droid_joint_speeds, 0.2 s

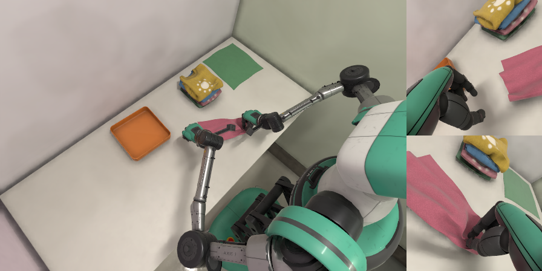R joints 67 58 -101 122 18 -73 100, 413 -187 25, 0 -1 -100, 96 -27 0, 0, tips 14 38 125, 17 51 126, 7 45 63, -10 43 56, -22 42 51. L joints 43 33 -55 106 25 -73 43, 505 59 91, 0 0 -100, -97 25 0, 15, tips 15 -25 125, 15 -68 125, 6 -44 74, -10 -40 66, -22 -39 59. Torso joints 278. Base. Camera 231 420 992, 26 -39 -88, -71 -69 10

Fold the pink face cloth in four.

[0.00, 0.00, 0.00, 0.00, 0.00, 0.00, 0.00, 1.00, -0.016, -0.157, 0.059, -0.032, 0.170, 0.075, 0.000, -0.010, 0.031, 0.001, -0.009, 0.032, 0.003, -0.007, 0.028, 0.00, 0.00, 0.00, 0.00, 0.00, 0.00, 0.00, 0.84, 0.000, 0.000, 0.000, 0.000, 0.000, 0.000, 0.000, 0.000, 0.000, 0.000, 0.000, 0.000, 0.000, 0.000, 0.000, 0.000, 0.000, 0.000, 0.00]
